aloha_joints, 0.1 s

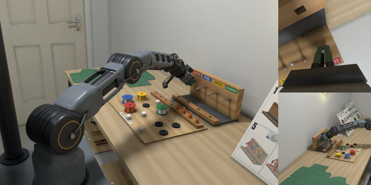R joints -30 65 40 -31 29 58, 754 345 899, 77 16 -62, 1 97 26, 8. Torso joints 402. Base. Camera -4 -639 1314, 40 84 -37, 90 -43 2
[-0.521, 1.136, 0.689, -0.542, 0.499, 1.019, 0.08, 0.402, 0.000, 0.000, 0.000]

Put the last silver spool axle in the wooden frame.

[-0.523, 1.137, 0.692, -0.566, 0.490, 1.040, 0.51, 0.402, 0.000, 0.000, 0.000]
